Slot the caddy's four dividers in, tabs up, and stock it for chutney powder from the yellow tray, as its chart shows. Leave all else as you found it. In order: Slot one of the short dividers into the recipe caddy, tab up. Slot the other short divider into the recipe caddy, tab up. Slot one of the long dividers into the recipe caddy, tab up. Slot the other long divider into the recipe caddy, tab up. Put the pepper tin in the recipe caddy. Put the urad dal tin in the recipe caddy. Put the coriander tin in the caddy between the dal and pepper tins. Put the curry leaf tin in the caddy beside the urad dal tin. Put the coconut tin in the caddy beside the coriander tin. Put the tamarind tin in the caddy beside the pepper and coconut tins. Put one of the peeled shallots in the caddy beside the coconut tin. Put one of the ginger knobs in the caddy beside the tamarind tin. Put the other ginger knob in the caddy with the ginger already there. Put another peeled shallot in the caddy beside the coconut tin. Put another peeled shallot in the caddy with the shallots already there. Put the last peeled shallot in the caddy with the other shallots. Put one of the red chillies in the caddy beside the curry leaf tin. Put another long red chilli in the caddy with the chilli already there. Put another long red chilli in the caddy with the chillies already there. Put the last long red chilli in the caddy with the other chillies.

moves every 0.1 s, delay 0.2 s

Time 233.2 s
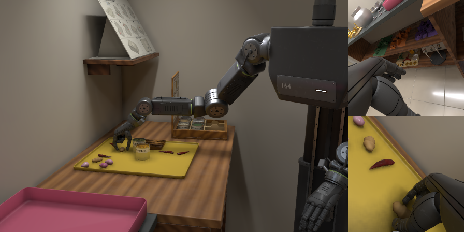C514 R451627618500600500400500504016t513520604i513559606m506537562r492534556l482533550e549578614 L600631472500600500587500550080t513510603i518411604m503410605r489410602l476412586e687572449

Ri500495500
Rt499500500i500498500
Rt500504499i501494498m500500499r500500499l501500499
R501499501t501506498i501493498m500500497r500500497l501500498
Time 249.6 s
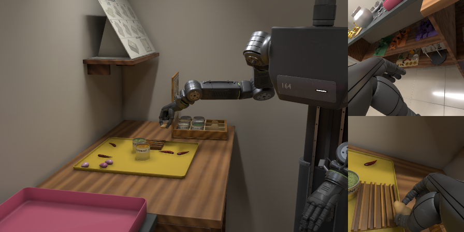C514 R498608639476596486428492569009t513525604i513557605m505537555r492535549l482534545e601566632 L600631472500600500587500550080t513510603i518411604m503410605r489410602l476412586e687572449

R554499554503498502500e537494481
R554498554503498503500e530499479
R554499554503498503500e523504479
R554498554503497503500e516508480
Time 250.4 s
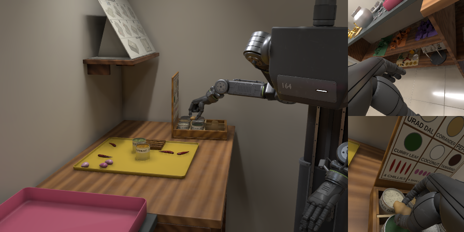C514 R532607672472595489425485564009t513525604i513557605m505537555r492535549l482534545e622567619 L600631472500600500587501550080t513510603i518411604m503410605r489410602l476412586e687572449

R553499552503497502500e490501508
R551500550502498503500e487498513
R540509539502498502500
R527517526t501507498i500495499l500500499
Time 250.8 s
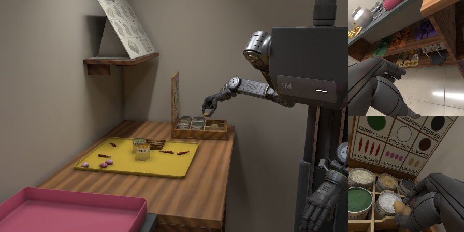C514 R549607689470595490423482562009t513525604i513557605m505537555r492535549l482534545e621569618 L600631472500600500587501550080t513510603i518411604m503410605r489410602l476412586e687572449

R514517514
hold
hold
hold
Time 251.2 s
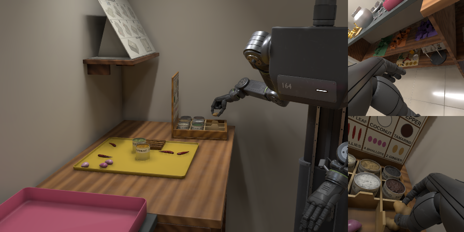C514 R560610699468594491423479560009t513526604i513557605m505537555r492535549l482534544e616569621 L600631472500600499587501550080t513510603i518411604m503410605r489410602l476412586e687572449

hold
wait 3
R498500499
hold
hold
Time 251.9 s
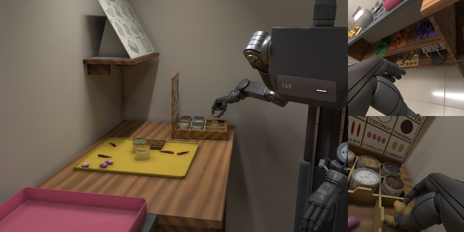C514 R560611700468594492423479560009t513526604i513558605m505537555r492535549l482534544e616569622 L600631472500600499587501550080t513510603i518411604m503410605r489410602l476412586e687572449

R499511499
R499522499
R499527499
R499525499
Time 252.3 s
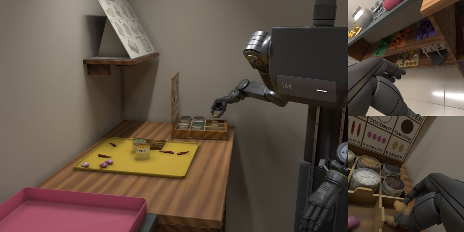C514 R560612700468594492423479560009t513526604i513558605m505537555r492535549l482534544e615569622 L600631472500600499587501550080t513510603i518411604m503410605r489410602l476412586e687572449

R499521499
R500517499
R500511499t500506499i501493499
hold
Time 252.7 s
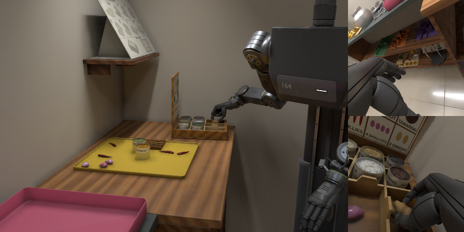C514 R560620700468594491423479560009t513526604i513558605m505537555r492535549l482534544e612571622 L600631472500600499587501550080t513510603i518411604m503410605r489410602l476412586e687572449

hold
hold
hold
Rt500503499i500497499
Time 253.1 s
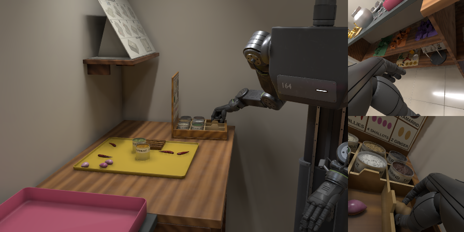C514 R560623700468594492423479560009t512526604i513557605m505537555r492535549l482534544e611572622 L600631472500600499587501550080t513510603i518411604m503410605r489410602l476412586e687572449

R499499500t500499500i500499500
Ri500501500
R499497500t500499500i500502500
R499490499t500499500i500502500
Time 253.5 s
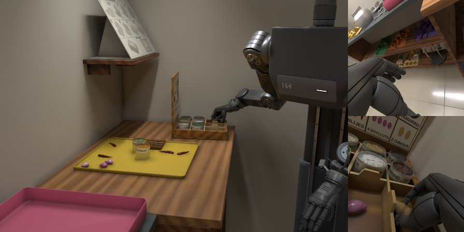C514 R560623700468594492423479560010t512525604i513558605m505537555r492535549l482534544e611572622 L600631472500600499587501550080t513510603i518411604m503410605r489410602l476412586e687572449

R500481499t500499500
R500473499t500497500i500499500m500500502r500500501l500500501
R498470497t500497500m500500504r500500502
R489469488m500500505r500501503l501498503
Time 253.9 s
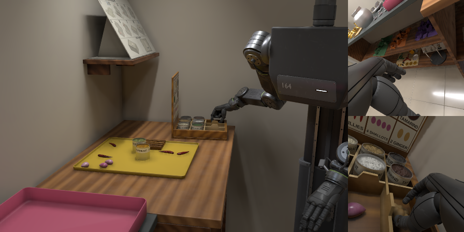C514 R560620700468595492423479560012t512524604i513560605m505537555r492535549l482534544e612571622 L600631472500600499587501550080t513510603i518411604m503410605r489410602l476412586e687572449

R478470477m500500504r500499504l501499504
R464478463499500499500m500500502r500498503
R455487452498500498500m500500502r500499503l500500502
R449494446r500499502l500500501
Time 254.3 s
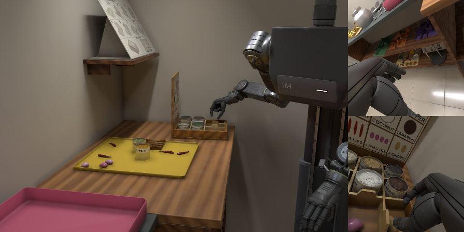C514 R557611697469595492423480560014t512521604i513559605m505536560r492536552l482532547e617570620 L600631472500600499587501550080t513510603i518411604m503410605r489410602l476412586e687572449

R446498443498501498500l500500501e499515483
R445499443498501499500e493518485
R445500442498501498500l500500501e487520486
R445500443497500498500e482521488
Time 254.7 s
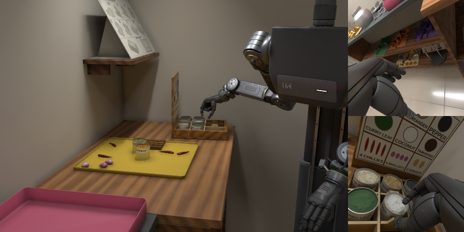C514 R543608682471595491422482561014t512521604i513559605m505536562r492534555l482533549e619572615 L600631472500600499587501550080t513510603i518411604m503410605r489410602l476412586e687572449

R445499443
R446499443498501498500
R446499443498501498500
R446499443498501498500t500499500
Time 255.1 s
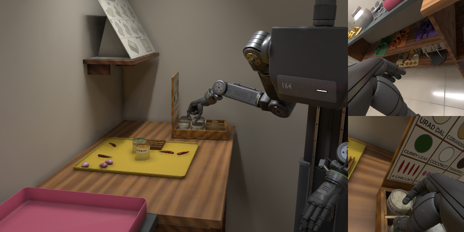C514 R526608665473596488423486562014t512521604i513559605m505536562r492534555l482533550e614579611 L600631472500600499587501550080t513510603i518411604m503410605r489410602l476412586e687572449

R445499444498501498500
R445499444
R445498444498501498500e459512498
R446498444e461504509
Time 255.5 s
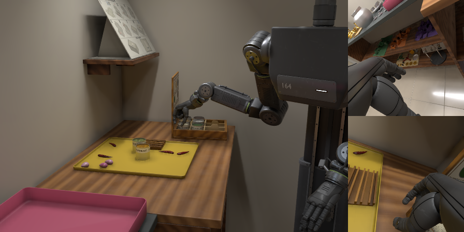C514 R509609647476596487423489563015t512520604i513559605m505536562r492534555l482533550e604586608 L600631472500600499587501550080t513510603i518411604m503410605r489410602l476412586e687572449

R447499443498500498500e458503509
R447500444498500498500e452506500
R446500444498500498500e445509489
R445500445498501498500e442508483
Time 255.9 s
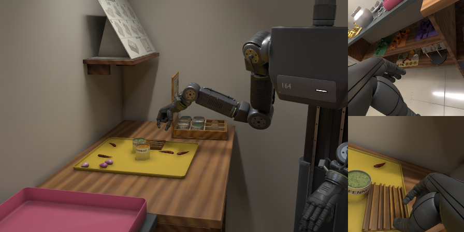C514 R492608630478596485423492564015t512520604i513559605m505536562r492534555l482533550e591589608 L600631472500600500587500550080t513510603i518411604m503410605r489410602l476412586e687572449

R444500446498501498500
R443500448
R441500450498500499500
R440501451
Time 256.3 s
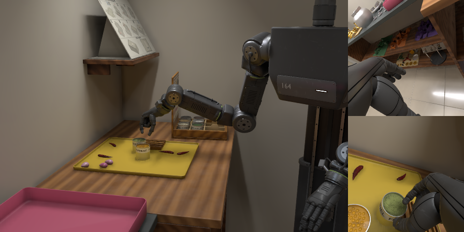C514 R475609612480597483424495564015t512520604i513559605m505536562r492534555l482533550e573591604 L600631472500600499587500550080t513510603i518411604m503410605r489410602l476412586e687572449

R439502452499500499500e440491464
R439503453
R438503454499500499500
R438504455
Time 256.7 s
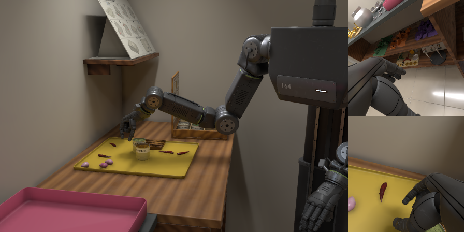C514 R456610597482597482424498565015t512520604i513559605m505536562r492534555l482533550e554590595 L600631472500600499587500550080t513510603i518411604m503410605r489410602l476412586e687572449

R439503457499500500500
R447503462499500500500
R456502469
R472501479
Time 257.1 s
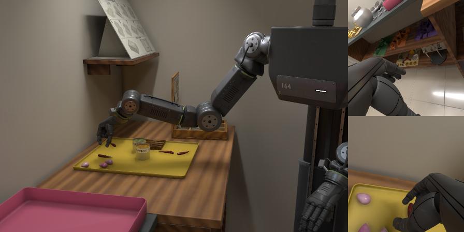C514 R436611583483597481424499565015t512520604i513559605m505536562r492534555l482533550e536584584 L600631472500600500587500550080t513510603i518411604m503410605r489410602l476412586e687572449

hold
hold
hold
hold
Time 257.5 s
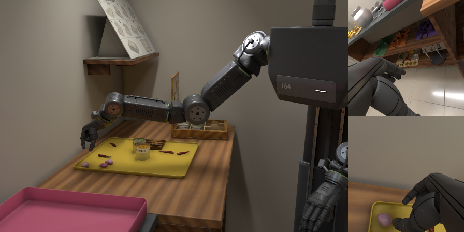C514 R425612575484597481424500565015t512520604i513559605m505536562r492534555l482533550e525576577 L600631472500600500587500550080t513510603i518411604m503410605r489410602l476412586e687572449

hold
hold
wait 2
R502499501
hold
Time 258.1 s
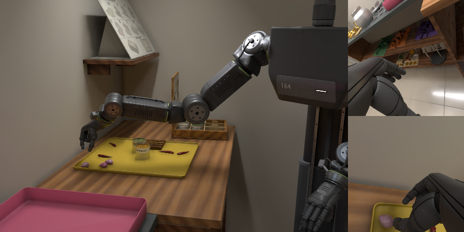C514 R424612575483597481424500565015t512520604i513559605m505536562r492534555l482533550e525575576 L600631472500600500587500550080t513510603i518411604m503410605r489410602l476412586e687572449

hold
R502499500
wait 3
R498509496t501494500i500506500
R496519493
R496529493
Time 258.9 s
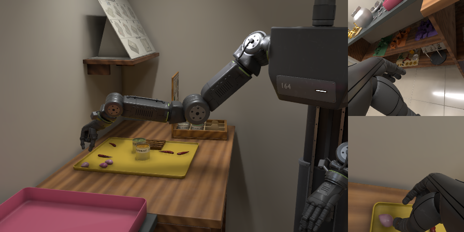C514 R425612575483597481424500565015t512520604i513559605m505536562r492534555l482533550e526576577 L600631472500600500587500550080t513510603i518411604m503410605r489410602l476412586e687572449

R498531495
R499527498t500499500
R501521500
R501516500
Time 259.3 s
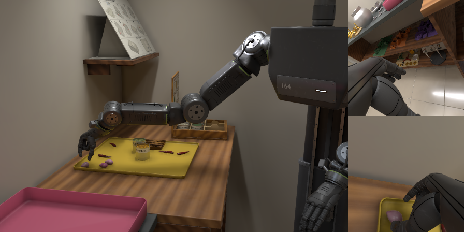C514 R423621573483597481424500565024t513514604i513565605m505536562r492534555l482533550e524574575 L600631472500600500587500550080t513510603i518411604m503410605r489410602l476412586e687572449

R501513500
R501508500
hold
hold
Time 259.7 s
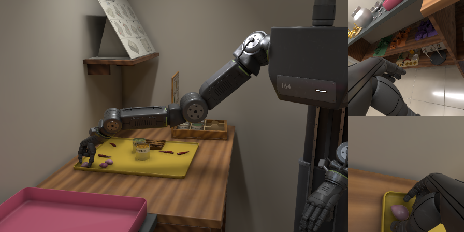C514 R423626573483597481424500565024t513514604i513565605m505536562r492534555l482533550e523574574 L600631472500600500587500550080t513510603i518411604m503410605r489410602l476412586e687572449

hold
Rt500503500i500497500
Rt500505500i500495500
Ri500495500
Rt500504500i500495500
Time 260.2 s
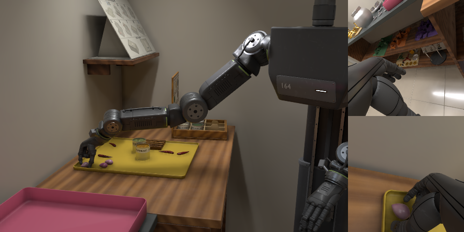C514 R423627573483597481424500565022t513515604i513563605m505536562r492534555l482533550e523573574 L600631472500600500587500550080t513510603i518411604m503410605r489410602l476412586e687572449

Rt500504500i500495500
Rt500504500i500495500
Rt500504500i500495500
Rt499504500i500495500
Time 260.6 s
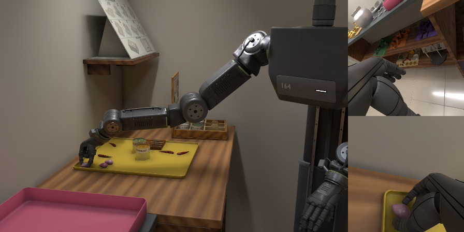C514 R423627573483597481424500565014t513520604i513557605m505536562r492534555l482533550e523573574 L600631472500600500587500550080t513510603i518411604m503410605r489410602l476412586e687572449

Rt499500500i500499500
Rt500504499i501495499r500500499l500500499
Rt501506498i501494498m500500498r500500498l501500498
Rt501508498i501493498m500500497r500500497
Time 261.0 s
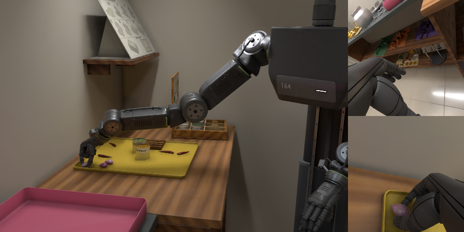C514 R423627573483597481424500565012t512522605i513555606m505536562r492534555l482533550e523573574 L600631472500600500587500550080t513510603i518411604m503410605r489410602l476412586e687572449

R501497500l501500498
R501487500m500500497r500500498l500500498
R504477502i501493498m500500497r500500498l500500498
R513469511500501500500r500500498
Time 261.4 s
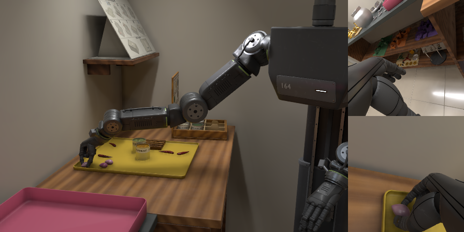C514 R423627573483597481424500565010t513523604i513554605m505536559r492534553l483533548e523573574 L600631472500600500587500550080t513510603i518411604m503410605r489410602l476412586e687572449

R525468522m500500498r500501498l500501499
R539474534500502500500m500501498l500501499
R548481542500502500500
R554486547500503500500
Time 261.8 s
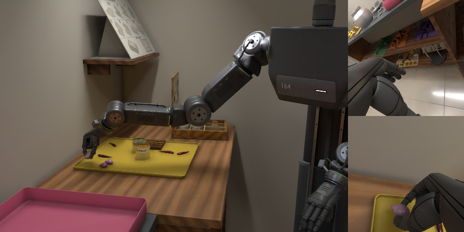C514 R427618576483597481425500566010t513523604i513554605m505537556r492534550l482533546e527577576 L600631472500600500587500550080t513510603i518411604m503410605r489410602l476412586e687572449

R556489549t501507499r500501499l500501499
R557490550500503500500e549519536
R557490550
R556490550500503499500
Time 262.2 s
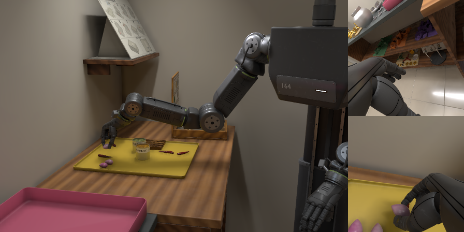C514 R443614590482596481426500568010t513523604i513554605m505538555r492535549l482534545e541586586 L600631472500600500587500550080t513510603i518411604m503410605r489410602l476412586e687572449

R557490550
R556491550500503499500
R557490551
R557491551500503500500
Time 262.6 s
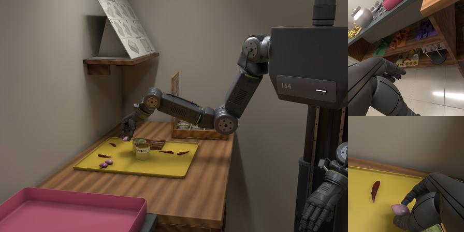C514 R460611605482596481428500570010t513523605i513554605m505538555r492535549l482535544e556591596 L600631472500600500587500550080t513510603i518411604m503410605r489410602l476412586e687572449

R557492551501503500500
R557493551501503500500e551495523
R557494550e556485534
R557495550500503499500e560475542
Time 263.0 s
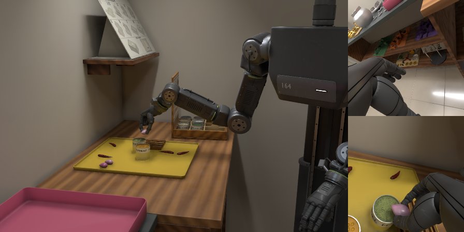C514 R477609621481596482430500572010t513523605i513554605m505538555r492535549l482535544e571592603 L600631472500600500587500550080t513510603i518411604m503410605r489410602l476412586e687572449

R556495550e560470539
R556496550500503500500e560465535
R556497550500503500500e557467525
R556497549500503500500t502507498e552470516
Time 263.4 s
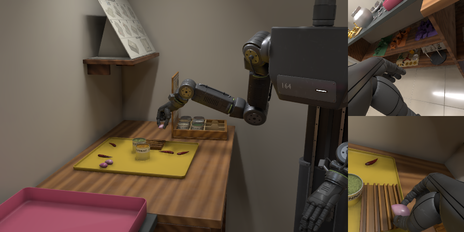C514 R495607636481597482432500573010t513523605i513554605m505538555r492535549l482535544e589586613 L600631472500600500587500550080t513510603i518411604m503410605r489410602l476412586e687572449

R556498549500503500500e545479503
R555498549500503500500e540482498
R555499549e536482497
R556499549501503500500
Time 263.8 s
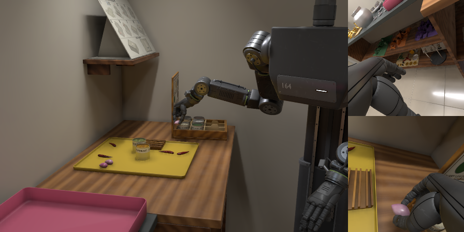C514 R512607651480596483434500575010t514523604i513554605m505538555r492535549l482535544e606577619 L600631472500600500587500550080t513510603i518411604m503410605r489410602l476412586e687572449

R556500549
R556499550501503500500e524485496
R556499550500503499500e516493494
R555499549500503499500e507501492
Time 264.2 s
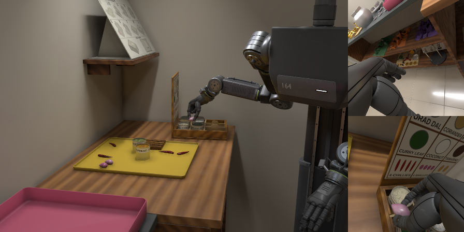C514 R530607667480596483436500577010t514523604i513554605m505538555r492535549l482535544e617571618 L600631472500600499587501550080t513510603i518411604m503410605r489410602l476412586e687572449

R552502545500503500500e504501495
R541510535e502502496
R529518524
R516517513
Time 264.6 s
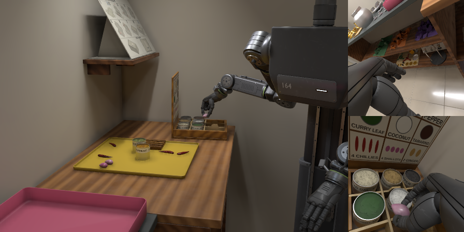C514 R546607682479596484439500579010t514523604i513554605m505538555r492535549l482535544e621569617 L600631472500600499587501550080t513510603i518411604m503410605r489410602l476412586e687572449

R507511506501501499500
hold
hold
hold
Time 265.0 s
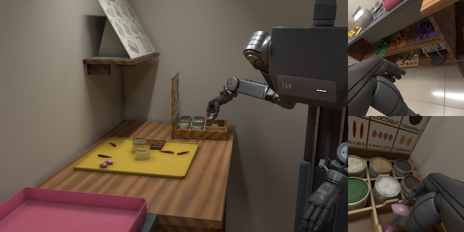C514 R552611686479596484439500579010t514523604i513554605m505538555r492535549l482535544e621570616 L600631472500600499587501550080t513510603i518411604m503410605r489410602l476412586e687572449

hold
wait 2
R498500499t499507498
hold
hold
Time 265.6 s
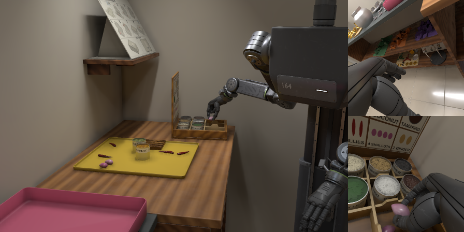C514 R552612686479597485440500580010t514523604i513554605m505538555r492535549l482535544e621570616 L600631472500600499587501550080t513510603i518411604m503410605r489410602l476412586e687572449

R499499499
hold
hold
hold
R500509499
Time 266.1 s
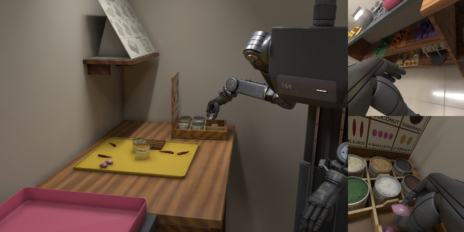C514 R552611686479597485440500580010t513523604i513554605m505538555r492535549l482535544e621570616 L600631472500600499587501550080t513510603i518411604m503410605r489410602l476412586e687572449

R500518499t501507499
R499522499
R499520500
R499517500
